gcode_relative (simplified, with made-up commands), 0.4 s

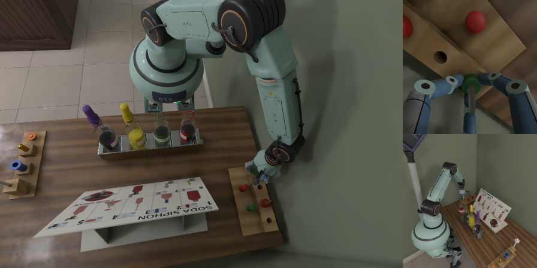R 419 319 45, 0 1 -100, -97 -26 0, 25, tips 0 -19 147, 20 12 147, -17 10 147. Base. Camera 613 -6 811, -43 15 -89, 12 99 10

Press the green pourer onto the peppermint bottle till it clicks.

G91 G1 X0.0 Y0.0 Z10.2 A0.0 B0.0 C0.0 S8.8
M100 (thumb) 0.0 7.5 -4.5
M100 (index) -8.6 -5.2 -6.4
M100 (middle) 8.5 -4.9 -5.5
